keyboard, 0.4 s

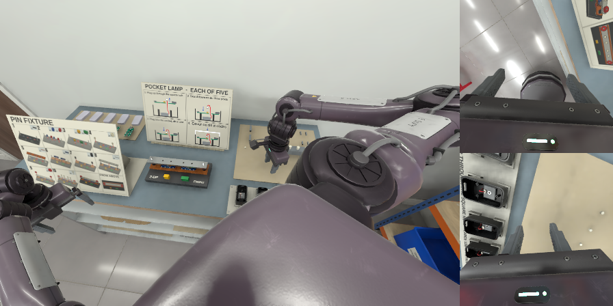R 164 589 399, -1 100 0, -27 0 96, 46. L -516 574 193, 0 100 0, 65 0 76, 110. Base. Head -49 52. Camera 681, 0 79 62, 100 0 0

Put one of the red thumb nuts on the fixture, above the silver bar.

R> d96 f10 s6 q5
